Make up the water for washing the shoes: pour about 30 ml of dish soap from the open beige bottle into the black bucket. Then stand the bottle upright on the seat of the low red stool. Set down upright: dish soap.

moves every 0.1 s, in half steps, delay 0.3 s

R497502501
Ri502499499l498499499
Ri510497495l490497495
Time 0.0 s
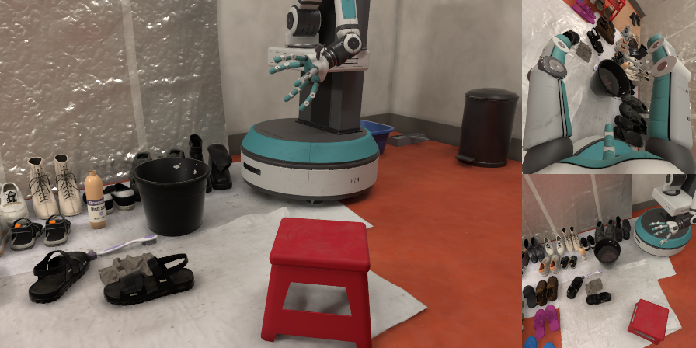C518 R519545626417545468471514595158t500410647i585472647m553573647r447573647l415472647e554425687

Ri519494489l481494489
Ri518494489l482494489
Ri516495489l484495489
Ri512496490l488496490
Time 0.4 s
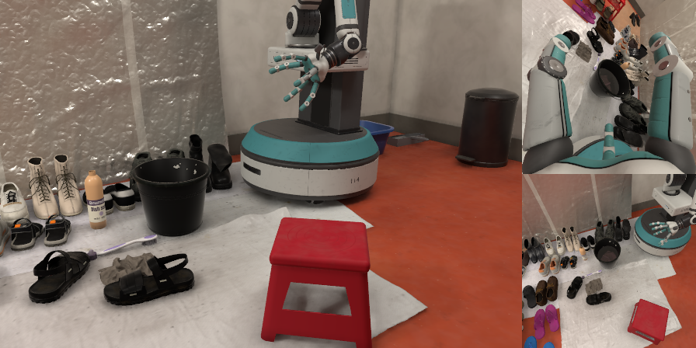C518 R519545626417545468471514595158t500410647i590471644m553573647r447573647l410471644e554425687

hold
Ri505499496l495499496
Ri502499498l498499498
R489502500496506494500t500504500m498497500r502497500
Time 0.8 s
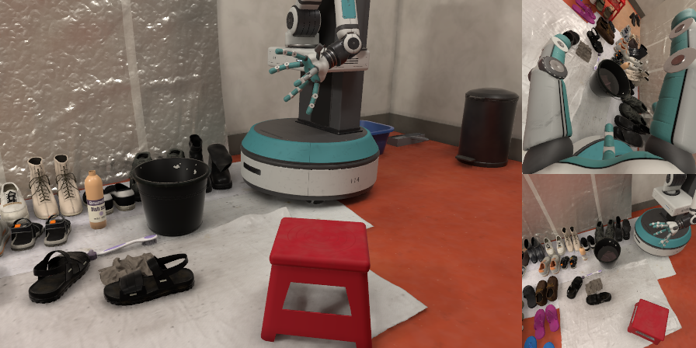C518 R519545626417545468471514595158t500410647i609464632m553573647r447573647l391464632e554425687

R472502499492514483500t500507500m496494500r504494500
R457504498487522475500t500510500m494492500r506492500
R447504501481528468500t500511500m494491500r506491500
R437504503478536466500t500509500m494491500r506491500
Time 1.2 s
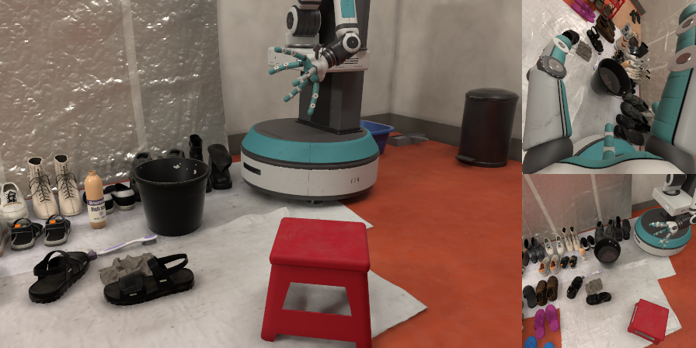C518 R518545626417547470475517595158t500412647i612463629m552571647r448571647l388463629e554425687

R429504503473544462500t500507500m494491500r506491500
R423506505470550460500t500505500m493491500r507491500
R421504506469552462500t500505500m497497500r503497500
R422504507467554466500t500506500m497497500r503497500
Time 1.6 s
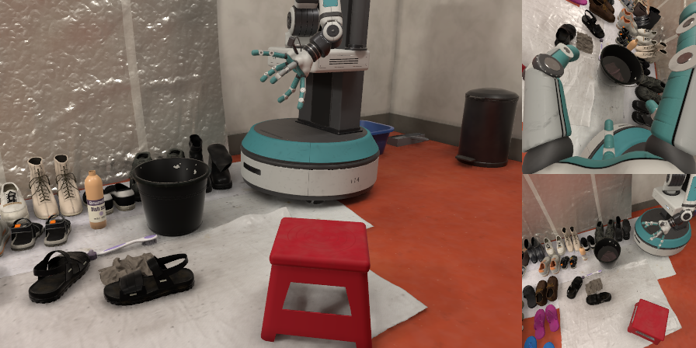C518 R505546626425563481504534594134t500425647i612463629m544560647r456560647l388463629e544421690

R423506510466558468500t500499500m500499500r500499500
R423506512467558470500t500505501i499501501m494492500r506492500l501501501
R424506514466558472500t500498500i501500500m500499500r500499500l499500500
R425504515466560474500t500503500m500500499r500500499
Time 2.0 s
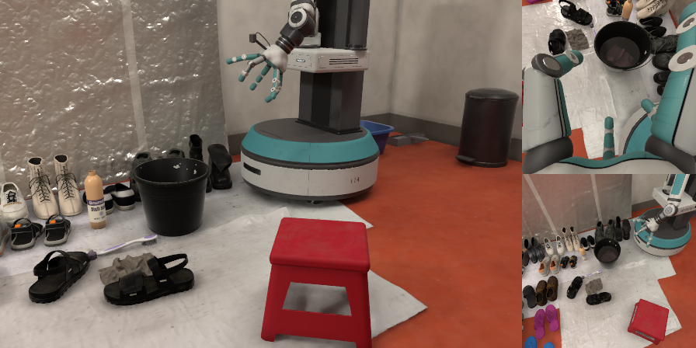C518 R489547628440579491552548571120t500431647i612463629m539555647r461555647l388463629e533418695

R427504516467562475500t500505499i500500501m499498500r501498500l500500501
R427506516469562477500t500503500i499500501m501501500r499501500l501500501
R428508519469562477500t500501499
R430506519468562479500
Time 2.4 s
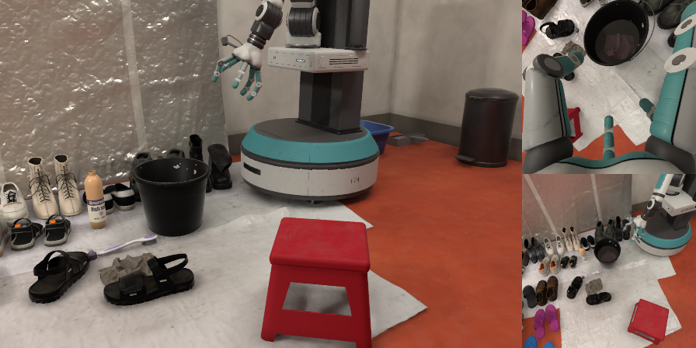C518 R472548631455589493585546525115t500432647i614463628m538552647r462552647l386463628e523418698

R430506519470564480500
R429506521470564480500
R430506524471564481500
R431506522471564483500
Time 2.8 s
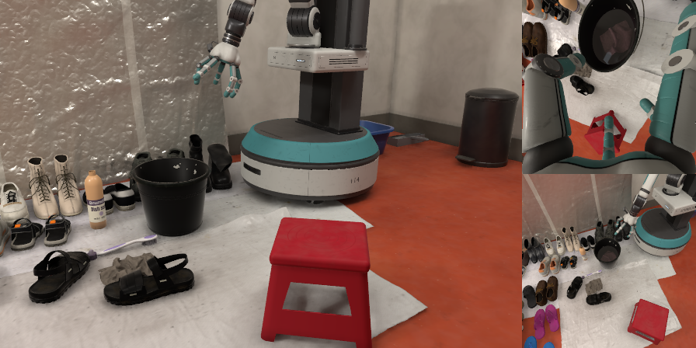C518 R457549635466593489591530471114t500434646i613463629m538552647r462552647l387463629e514418700

R433508523471566481500
R432506525471566481500
R432506525473566482500
R431508526474564480500
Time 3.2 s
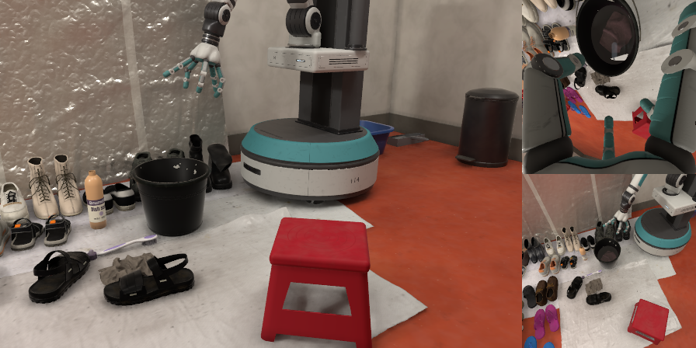C518 R442550640473595482567505426114t500434646i613463629m538552647r462552647l387463629e506420702

R431508526472564479500
R433508527472564479500
R433508527470564478500
R432508529471564476500
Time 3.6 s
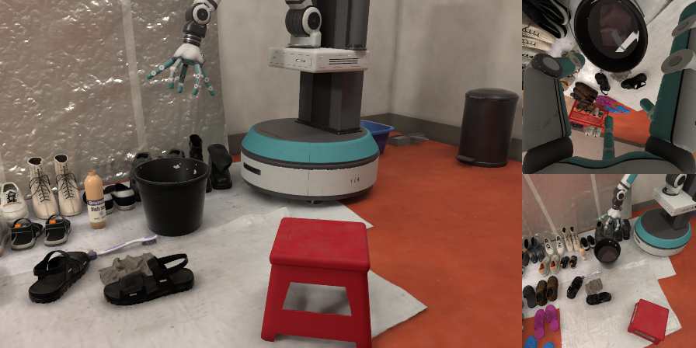C518 R427551645478594475521479404114t500434646i613463629m538552647r462552647l387463629e498423705

R432510529470562474500
R432510529467560475500
R432510529467560475500
R432508531466560472500
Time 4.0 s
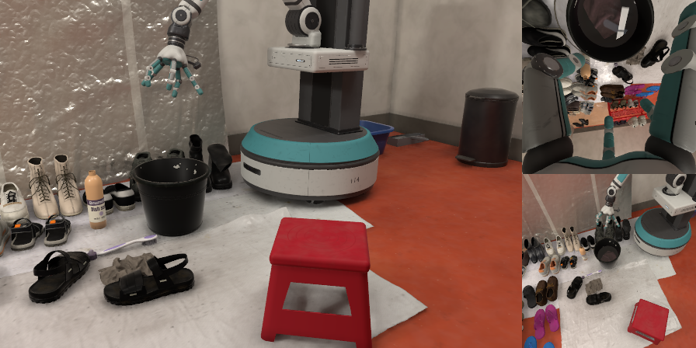C518 R413552651479591465469460414114t500434646i613463629m538552647r462552647l387463629e489427709

R432508531463556470500
R429510532460554471500
R426512533458554471500
R424512534457550470500
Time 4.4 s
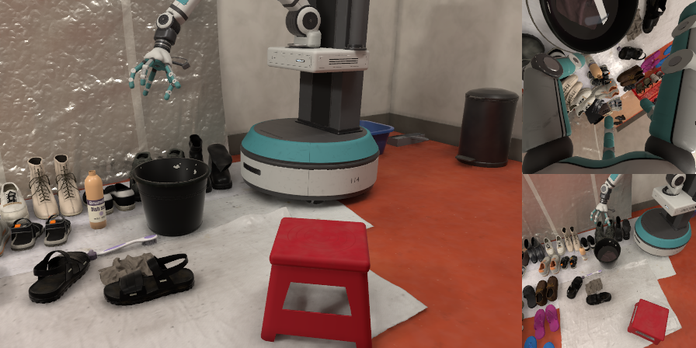C518 R398553657479585451426453451115t500434646i613463629m538552647r462552647l387463629e479433713

R423510536452546470500
R423510536449542471500
R423512536450536475500
R428514534453528482500
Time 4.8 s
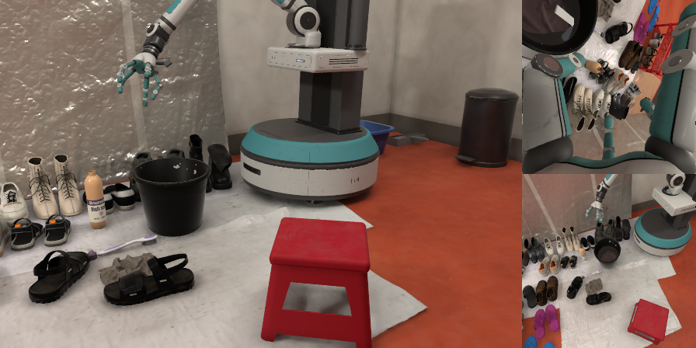C518 R382555664475571435406466499115t500434646i613463629m538552647r462552647l387463629e469442720

R433512532456520485500
R443510525463512490500
R454510519471506496500
R470508513481504498500
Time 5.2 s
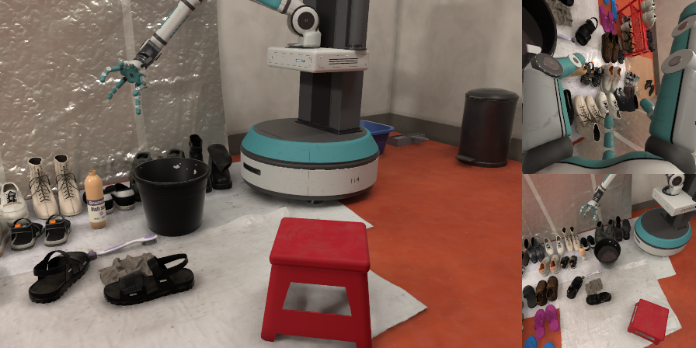C518 R366556671468549419406490532115t500434646i613463629m538552647r462552647l387463629e458456728

hold
hold
hold
hold
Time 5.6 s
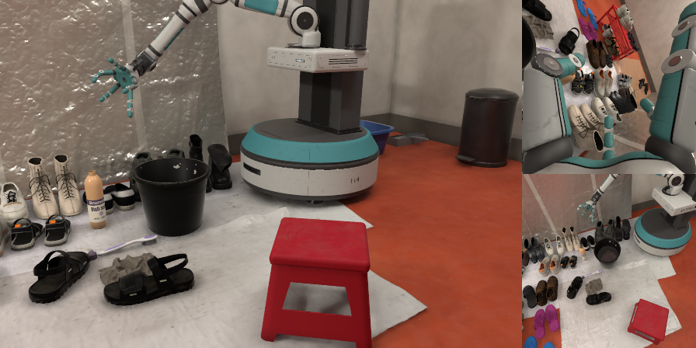C518 R357556675465535413407500537115t500434646i613463629m538552647r462552647l387463629e453469733

R496506500
R494508499
R494508499
hold
hold
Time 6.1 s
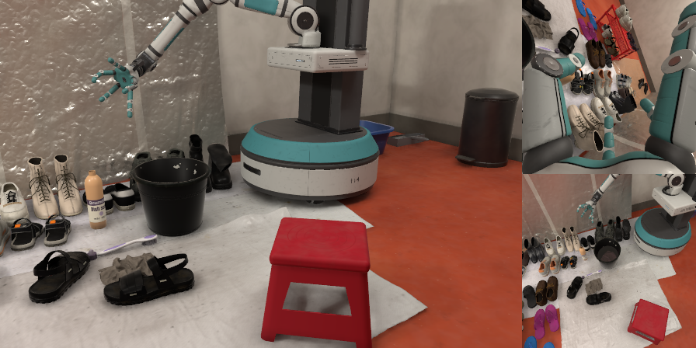C518 R357556675465535413407500537115t500434646i613463629m538552647r462552647l387463629e453470733

hold
R497508501
R497516501e509486500
R496526500e509498500
R496534500e509506500
R496540500e509512500
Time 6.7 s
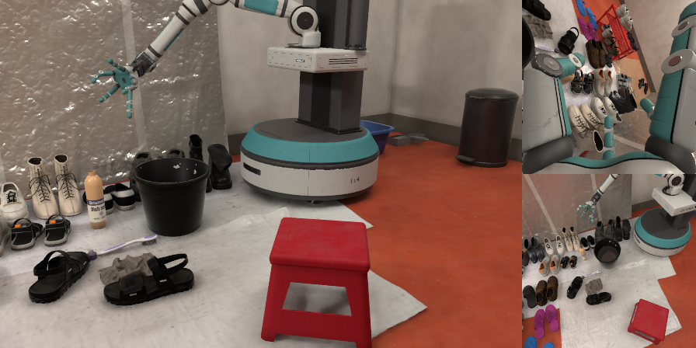C518 R357557674465535413407500537115t500434646i613463629m538552647r462552647l387463629e452470733

R498550499e506520501
R498558499e504526500
R497556501e506524501
R497552501e506522501
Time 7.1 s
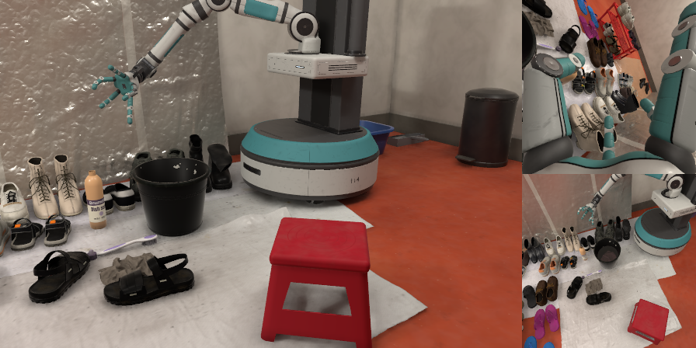C518 R357564674465535413407500537115t500434646i613463629m538552647r462552647l387463629e452477733

R497546501e506518501
R498546499e506516501
R497544501e506514501
R497542501e506514501
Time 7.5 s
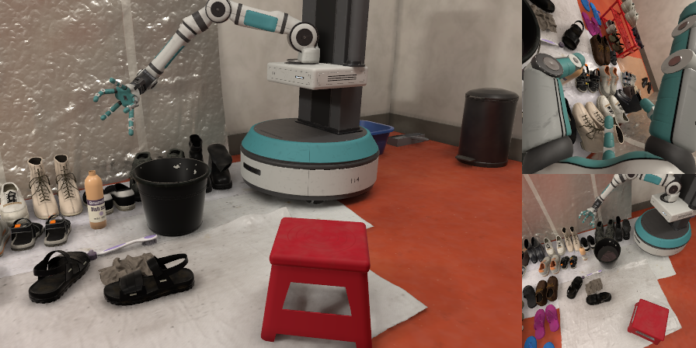C518 R357575674465535413407500537115t500434646i613463629m538552647r462552647l387463629e452488733

R496538500e509514500
R498542499e509516500
R498546499e507518499
R497548501e506520501
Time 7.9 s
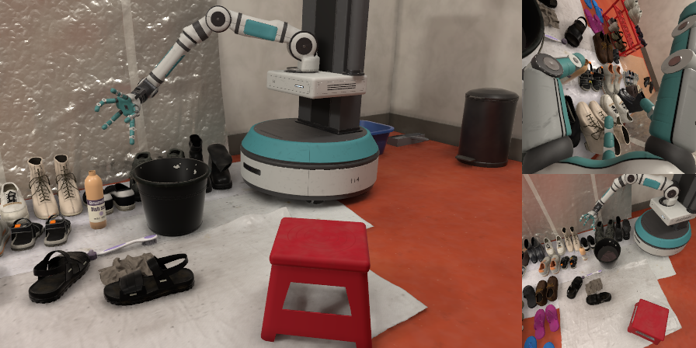C518 R357584675465535413407500537115t500434646i613463629m538552647r462552647l387463629e452497733

R497546501e506520501
R497548501e506520501
R498542499e506516501
R498542499e506516501
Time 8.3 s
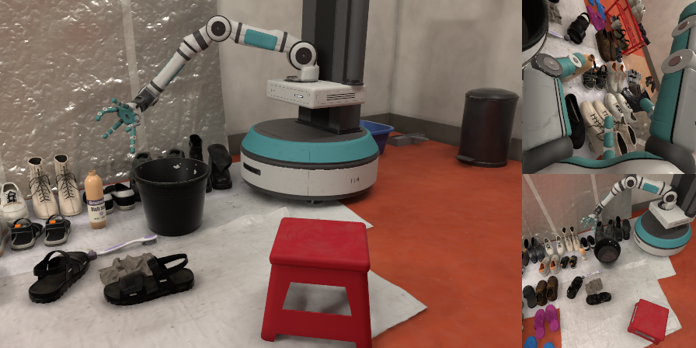C518 R357593674465535413407500537115t500434646i613463629m538552647r462552647l387463629e452506733

R497544501e506518501
R497544501e506518501
R497542501e506518501
R498542499e507518499
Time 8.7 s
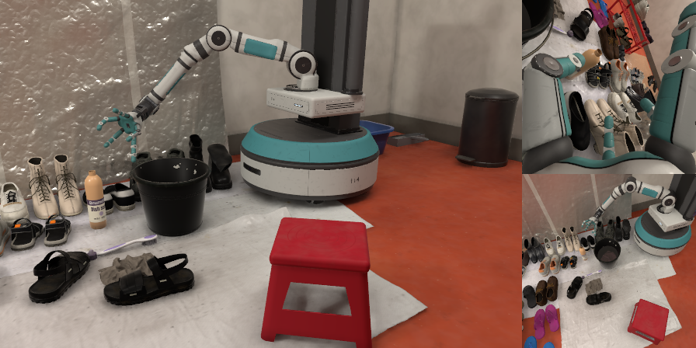C518 R357602674465535413407500537115t500434646i613463629m538552647r462552647l387463629e452515733

R498538499e509516500
R498528499e509506500
R497518501e508494501
hold
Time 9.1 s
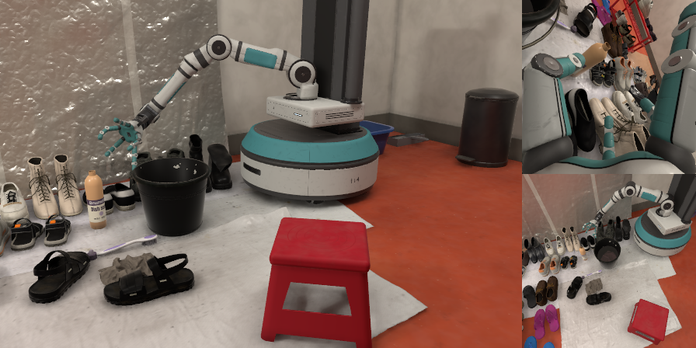C518 R357611675465535413407500537115t500434646i613463629m538552647r462552647l387463629e452524733

hold
hold
hold
R498506499
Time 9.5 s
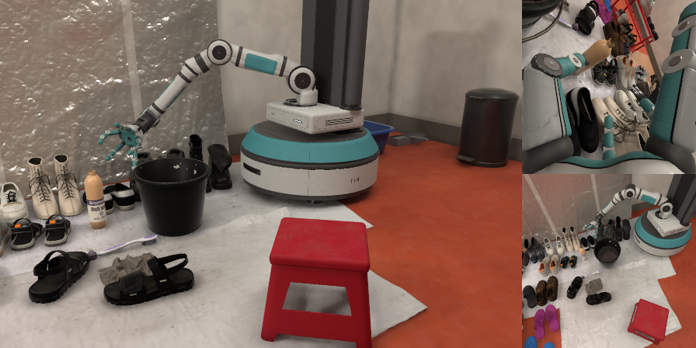C518 R357614675465535413407500537115t500434646i613463629m538552647r462552647l387463629e453527733

R496506494t500502501m499499500r501499500
R494512473t500504501m498498500r502498500
R492516448t500510500i497501502m495494500r505494500l503501502
R490522430t500502500i500501500m499499500r501499500l500501500
R488528423t500498500i501500499m501501500r499501500l499500499
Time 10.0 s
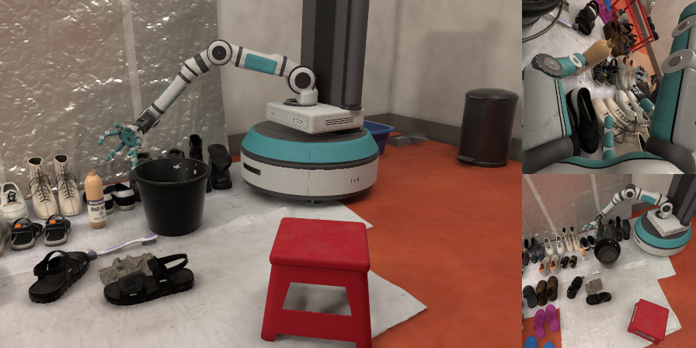C518 R357615673465535413407500537114t500435647i613463629m538552647r462552647l387463629e453528732

R489530425t500495500
R493530431501502498500
R496530446
R496524459
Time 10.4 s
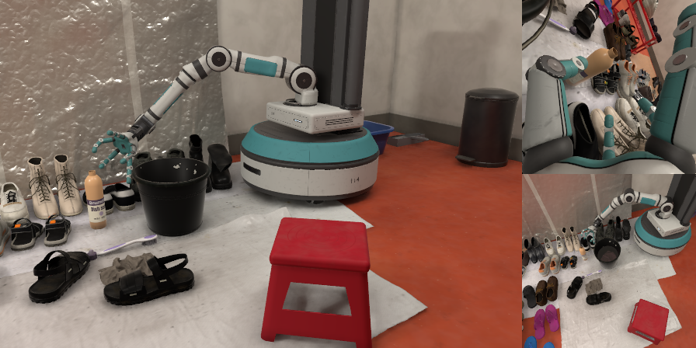C518 R355619658465535413407500537108t500438647i612464629m537550647r463550647l388464629e452533725

R496516479
hold
hold
hold
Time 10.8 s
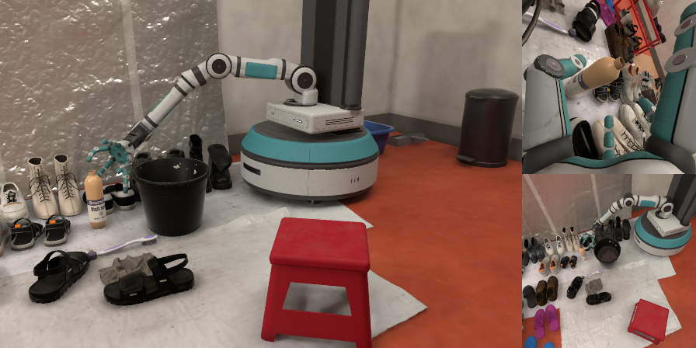C518 R354624647465536413407500538111t500436647i613463629m537551647r463551647l387463629e452540718

hold
R491514481t500502500m499499500r501499500
R482524461500498500500t500506500m497496500r503496500
R478532451502498501500t500509500m495493500r505493500
R477532448t500511500m494491500r506491500
R481532448t500511500m493491500r507491500
